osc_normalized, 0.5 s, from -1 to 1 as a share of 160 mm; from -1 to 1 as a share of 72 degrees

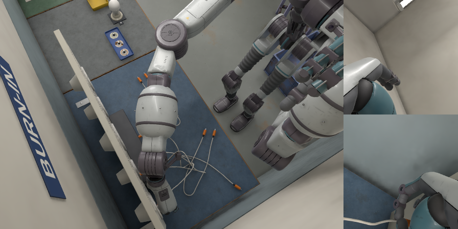R 892 238 920, 15 -4 -99, 28 96 1, 0, tips 26 49 134, 36 63 135, 9 55 83. L 640 270 1645, 96 -6 -27, -26 2 -96, 119, tips 21 14 152, 30 -130 154, 6 -130 154. Base. Camera 912 285 2021, -23 -27 -94, -79 62 2

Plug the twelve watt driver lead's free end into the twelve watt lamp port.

[0.000, 0.000, 0.000, 0.000, 0.000, 0.000, 1.00, 0.005, 0.012, -0.006, 0.005, -0.015, -0.010, 0.000, 0.000, 0.000, 0.000, 0.000, 0.000, 0.000, 0.000, 0.000, -1.00, 0.000, 0.000, 0.000, 0.000, 0.000, 0.000, 0.000, 0.000, 0.000, 0.000, 0.000, 0.000]
